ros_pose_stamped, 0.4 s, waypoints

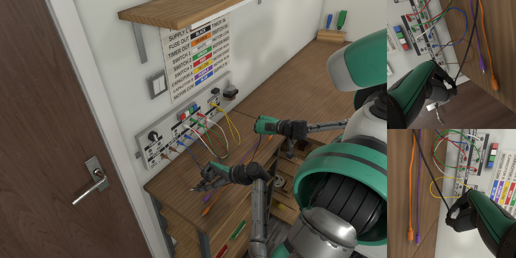R 442 -219 98, 54 -63 -56, 80 60 10, 0, tips 14 36 124, 16 57 126, 6 45 63, -10 43 56, -22 42 51. L 436 193 105, 47 74 -49, -82 57 8, 0, tips 13 -36 125, 16 -57 127, 7 -45 63, -10 -43 56, -22 -41 51. Base. Camera 26 596 831, 56 -54 -63, -74 -66 -9
right_pose: {position: {x: 0.4421, y: -0.2195, z: 0.0977}, orientation: {x: 0.415, y: 0.778, z: -0.173, w: 0.438}}
right_gripper: {position: 0.0000}
right_thumb: {thumb_x: 0.0138, thumb_y: 0.0360, thumb_z: 0.1244}
right_index: {index_x: 0.0158, index_y: 0.0575, index_z: 0.1258}
right_middle: {middle_x: 0.0065, middle_y: 0.0446, middle_z: 0.0634}
right_ring: {ring_x: -0.0097, ring_y: 0.0430, ring_z: 0.0561}
right_little: {little_x: -0.0218, little_y: 0.0418, little_z: 0.0511}
left_pose: {position: {x: 0.4364, y: 0.1935, z: 0.1047}, orientation: {x: -0.380, y: 0.776, z: 0.263, w: 0.430}}
left_gripper: {position: 0.0000}
left_thumb: {thumb_x: 0.0127, thumb_y: -0.0359, thumb_z: 0.1254}
left_index: {index_x: 0.0157, index_y: -0.0570, index_z: 0.1270}
left_middle: {middle_x: 0.0066, middle_y: -0.0447, middle_z: 0.0632}
left_ring: {ring_x: -0.0098, ring_y: -0.0429, ring_z: 0.0564}
left_little: {little_x: -0.0220, little_y: -0.0413, little_z: 0.0510}
base: {forward: 0.0000, left: 0.0000, turn_left: 0.000}

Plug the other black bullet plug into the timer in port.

right_pose: {position: {x: 0.4645, y: -0.1659, z: 0.1301}, orientation: {x: 0.314, y: 0.826, z: -0.110, w: 0.454}}
right_thumb: {thumb_x: 0.0157, thumb_y: 0.0489, thumb_z: 0.1206}
right_index: {index_x: 0.0179, index_y: 0.0437, index_z: 0.1209}
right_middle: {middle_x: 0.0063, middle_y: 0.0448, middle_z: 0.0641}
right_ring: {ring_x: -0.0098, ring_y: 0.0424, ring_z: 0.0564}
right_little: {little_x: -0.0211, little_y: 0.0408, little_z: 0.0521}
left_pose: {position: {x: 0.4641, y: 0.2021, z: 0.1427}, orientation: {x: -0.235, y: 0.831, z: 0.230, w: 0.449}}
left_thumb: {thumb_x: 0.0162, thumb_y: -0.0536, thumb_z: 0.1196}
left_index: {index_x: 0.0187, index_y: -0.0390, index_z: 0.1209}
left_middle: {middle_x: 0.0065, middle_y: -0.0447, middle_z: 0.0631}
left_ring: {ring_x: -0.0099, ring_y: -0.0430, ring_z: 0.0563}
left_little: {little_x: -0.0210, little_y: -0.0406, little_z: 0.0517}
base: {forward: 0.0001, left: 0.0000, turn_left: 0.000}
